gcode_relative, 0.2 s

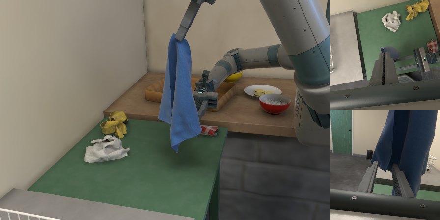R 461 50 225, 0 100 -3, 100 0 0, 36. L 486 86 502, 46 -2 -89, -7 -100 -1, 2. Base. Camera 241 1066 694, 27 -88 -39, -96 -28 -4

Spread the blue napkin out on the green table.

T1 G91 G1 X-0.2 Y10.8 Z0.0
T2 G91 G1 X0.0 Y0.0 Z0.0 A0.0 B0.0 C0.0 S0.0
